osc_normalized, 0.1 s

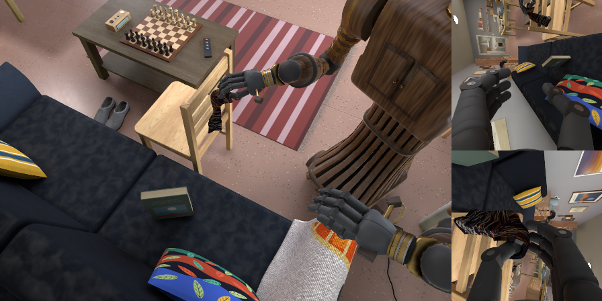R 519 -372 846, 84 -45 -31, 27 -15 95, 1, tips 0 -9 144, 23 8 146, 0 10 146, -23 8 146. L 608 163 1022, 29 -88 -38, -11 36 -93, 55, tips 0 37 145, 23 -35 147, 0 -36 147, -23 -35 147. Camera 908 251 1688, -27 -43 -86, -83 56 -2

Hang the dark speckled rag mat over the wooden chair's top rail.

[-0.045, -0.057, 0.023, 0.002, 0.009, -0.114, 1.00, 0.000, 0.000, 0.000, 0.000, 0.000, 0.000, 0.000, 0.000, 0.000, 0.000, 0.000, 0.000, 0.000, -0.001, 0.000, 0.000, 0.000, 0.000, 0.12, 0.000, 0.000, 0.000, 0.000, 0.000, 0.000, 0.000, 0.000, 0.000, 0.000, 0.000, 0.000]
